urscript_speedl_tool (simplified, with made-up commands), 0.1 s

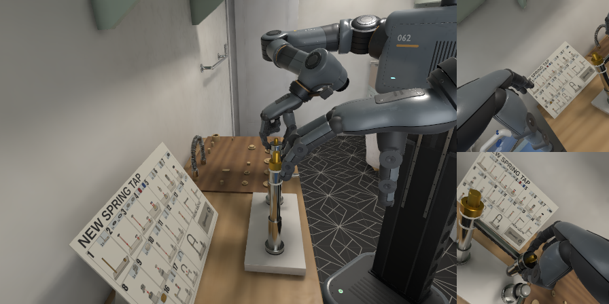R 111 300 682, -2 100 1, -100 -2 6, 16, tips 16 23 123, 25 68 125, 6 45 63, -14 43 56. L 127 184 299, -24 97 10, 89 26 -38, 96, tips 17 13 122, 29 -106 123, 6 -107 125, -18 -107 121. Base. Camera 570, -3 42 91, 100 6 0

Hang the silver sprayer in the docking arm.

right: speedl(in_tool([0.000, 0.000, 0.000, 0.00, 0.00, 0.00]), a=5)
right: rq_move(209)
right: set_thumb([0.000, 0.000, 0.000])
right: set_index([0.000, 0.000, 0.000])
right: set_middle([0.000, 0.000, 0.000])
right: set_ring([0.000, 0.000, 0.000])
left: speedl(in_tool([0.000, 0.000, 0.000, 0.00, 0.00, 0.00]), a=5)
left: rq_move(0)
left: set_thumb([0.000, 0.000, 0.000])
left: set_index([0.000, 0.000, 0.000])
left: set_middle([0.000, 0.000, 0.000])
left: set_ring([0.000, 0.000, 0.000])
set_base([0.000, 0.000, 0.00])
